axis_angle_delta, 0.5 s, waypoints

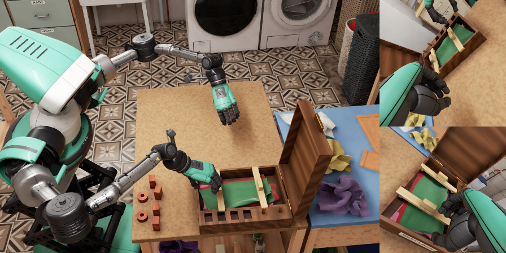R 574 -75 116, 7 1 -100, 97 23 7, 38, tips 15 21 124, 21 73 125, 4 73 125, -13 73 122, -28 76 109. L 608 213 142, 25 2 -97, -29 96 -6, 4, tips 15 -38 125, 21 -56 125, 4 -56 125, -12 -57 121, -27 -59 109. Base. Camera 716 -871 1171, -16 70 -70, 98 18 -4

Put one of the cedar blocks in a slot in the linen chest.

right position: -14.2 -10.9 -2.5; rotation: -0.20 0.64 -0.74 4.6; gripper: 3.7; thumb: 0.0 0.0 0.0; index: 0.0 0.0 -0.1; middle: 0.0 0.0 -0.1; little: 0.0 0.0 0.0
left position: 0.0 0.0 0.0; gripper: 0.4; thumb: 0.0 0.0 0.0; index: 0.0 0.0 0.0; middle: 0.0 0.0 0.0; ring: 0.0 0.0 0.0; little: 0.0 0.0 0.0
base: 0.0 0.0 0.0
